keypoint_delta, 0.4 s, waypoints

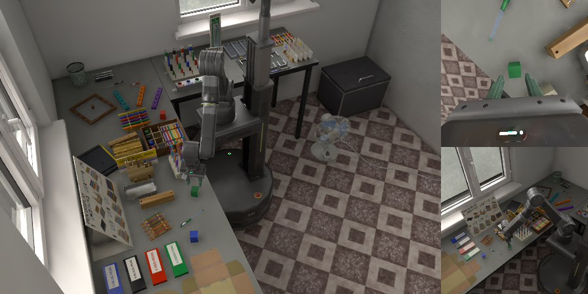R -148 1428 1137, 0 100 0, -98 0 21, 46. Base. Camera 1514, -1 72 69, 100 2 0

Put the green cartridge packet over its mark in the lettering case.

R499537501500500499500500498 B500500500
